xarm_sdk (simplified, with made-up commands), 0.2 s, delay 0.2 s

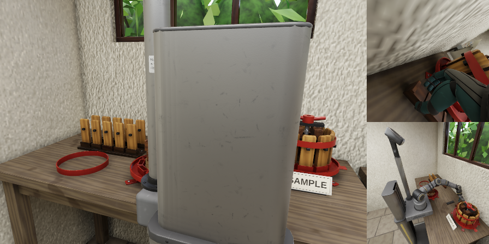R 595 -17 40, -12 4 -99, 23 -97 -7, 37, tips 13 15 104, 20 65 105, 5 64 105. Base. Camera -521 -72 444, 90 34 -26, 36 -93 0
arm.set_servo_cartesian([595.4, -16.9, 39.5, -176.1, 6.2, 13.6])
arm.set_gripper_position(389)
arm.move_thumb(13.1, 14.8, 104.5)
arm.move_index(19.6, 64.5, 104.9)
arm.move_middle(5.1, 64.0, 105.3)
base.move(0.0, 0.0, 0.0)

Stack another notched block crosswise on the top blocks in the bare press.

arm.set_servo_cartesian([595.6, -16.8, 28.9, -175.7, 6.0, 13.7])
arm.set_gripper_position(259)
arm.move_thumb(13.1, 21.1, 104.5)
arm.move_index(19.6, 58.2, 104.9)
arm.move_middle(5.3, 56.3, 105.3)
base.move(0.0, 0.1, 0.0)
